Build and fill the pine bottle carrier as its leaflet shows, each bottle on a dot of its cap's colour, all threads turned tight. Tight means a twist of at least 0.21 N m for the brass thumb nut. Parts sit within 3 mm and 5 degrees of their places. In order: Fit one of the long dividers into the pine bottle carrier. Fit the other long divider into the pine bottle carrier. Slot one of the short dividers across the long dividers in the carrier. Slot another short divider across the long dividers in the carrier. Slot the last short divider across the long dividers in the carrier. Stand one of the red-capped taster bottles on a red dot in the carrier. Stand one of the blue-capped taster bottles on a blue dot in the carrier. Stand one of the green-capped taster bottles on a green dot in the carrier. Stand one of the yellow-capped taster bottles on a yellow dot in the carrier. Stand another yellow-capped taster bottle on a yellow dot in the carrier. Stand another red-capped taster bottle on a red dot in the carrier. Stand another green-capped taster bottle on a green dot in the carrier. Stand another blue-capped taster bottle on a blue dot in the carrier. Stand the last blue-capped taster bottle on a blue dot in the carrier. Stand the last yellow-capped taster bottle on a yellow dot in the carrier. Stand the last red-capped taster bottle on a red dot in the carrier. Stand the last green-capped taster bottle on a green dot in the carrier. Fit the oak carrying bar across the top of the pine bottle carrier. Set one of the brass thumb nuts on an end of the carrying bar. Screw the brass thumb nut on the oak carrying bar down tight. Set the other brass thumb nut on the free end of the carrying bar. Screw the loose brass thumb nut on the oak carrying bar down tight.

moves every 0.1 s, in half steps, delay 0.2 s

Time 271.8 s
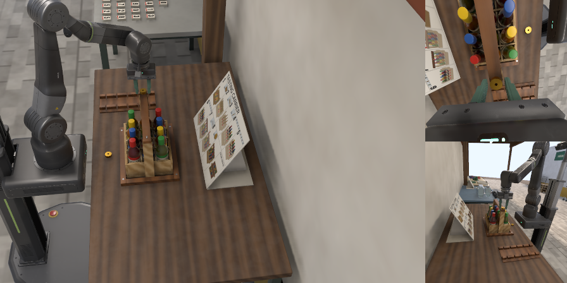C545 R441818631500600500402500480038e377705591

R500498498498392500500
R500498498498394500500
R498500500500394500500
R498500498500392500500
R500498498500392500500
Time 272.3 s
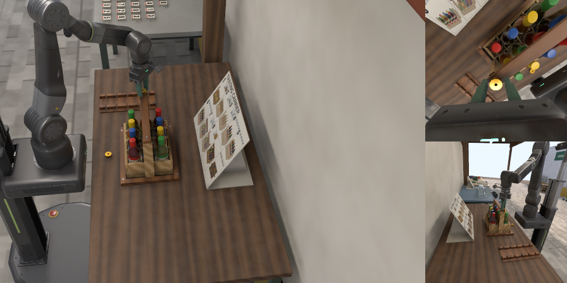C545 R441818631500600500477500403038e377705591

R500498498502400500500
R498500500502440500500
R498500500500480498500
hold
hold
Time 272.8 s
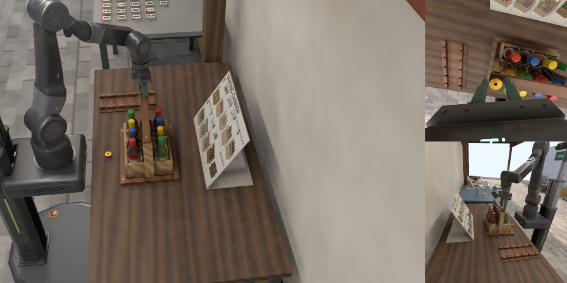C545 R441818631501600500544500410038e377705591

R500498498500500500463
hold
hold
R498500498
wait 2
R498500496500508500500
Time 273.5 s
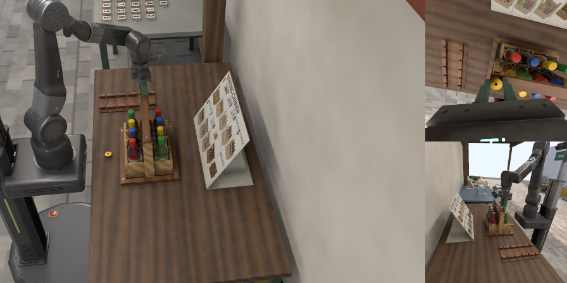C545 R441818631501600500544500410027e377705591

R498500496500546500500
R498500496500588502500
R498500498500604502500
R498500498500608500500
R498500498500608500500
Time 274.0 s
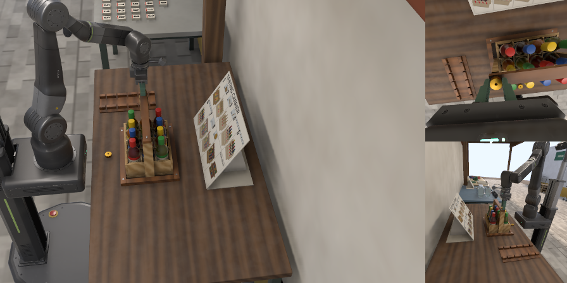C545 R441818631500600500491500400027e377705591

R498500498500608500500
R498500498502608500500
R498500498502606500500
R500500498500606500500
R500500498500608500500
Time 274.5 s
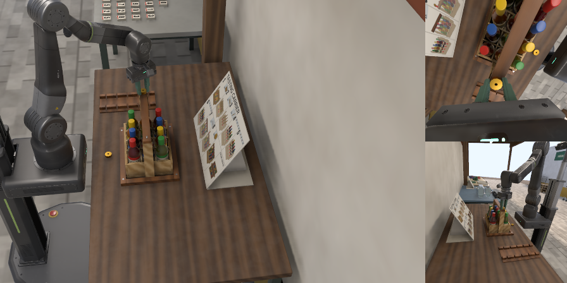C545 R441818631500600500410500457027e377705591

R500500498502608500500
R500500498502606500500
R500500498500606500500
R500500498500608500500
R500500498500608500500
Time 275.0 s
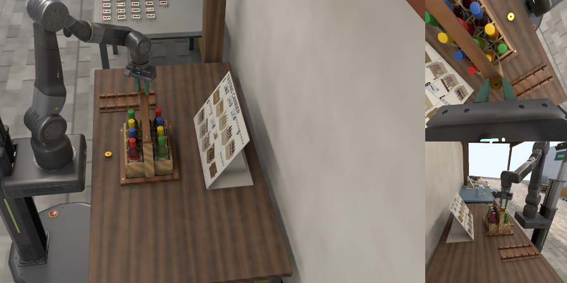C545 R441818631500600500416500555027e377705591

R500500498502606500500
R500500498502606500500
R500500498502608500500
R500500498502608500500
R500500498502608500500
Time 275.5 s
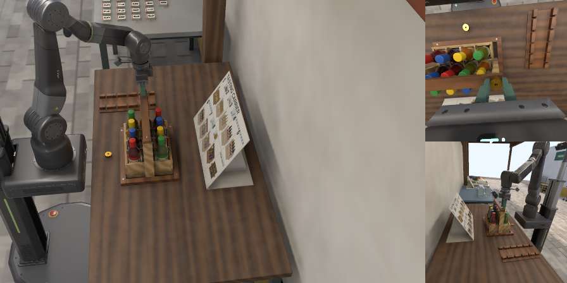C545 R441818631500600500504500600027e377705591

R500500498502606500500
R500500496502606500500
R500500496502608500500
R500500496502608500500
R500500496500606500500
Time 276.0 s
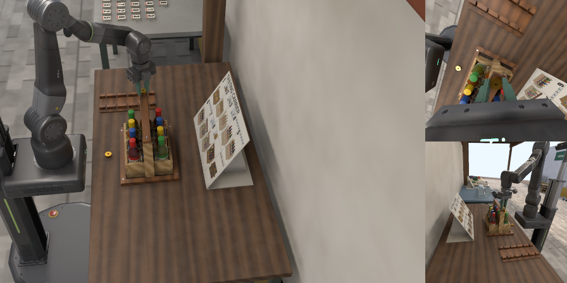C545 R441818631500600500582500557027e377705591

R500500496500606500500
R500500496500608500500
R500500496500600500500
R500500496500562500500
hold
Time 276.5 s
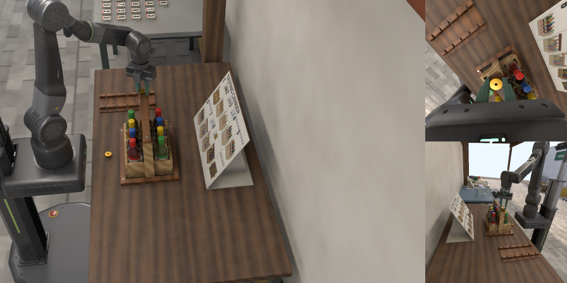C545 R441818631500600500588500452027e377705591

hold
R500500496500500500500
hold
R500500498
hold
hold
hold
R500500498500500500500
hold
hold
hold
R500500498500500500511
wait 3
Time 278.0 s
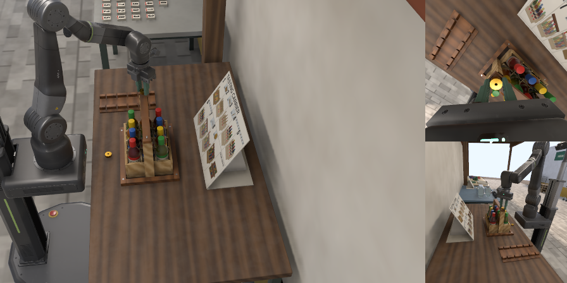C545 R441818631500600500582500443027e377705591

hold
R498498498500472500500
R498498498500428500500
R498500498500402500500
R498500498500396500500
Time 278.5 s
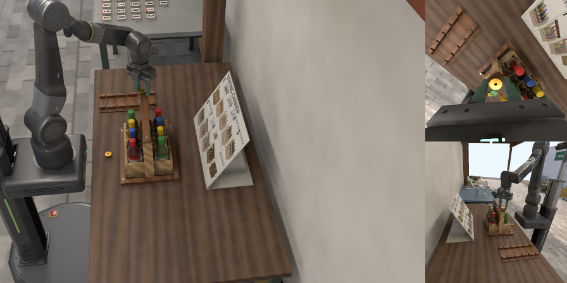C545 R441818631500600500594500467038e377705591

R500500498500396500500
R500498498500396500500
R498498500500394500500
R498500500500394500500
R500500498500396500500
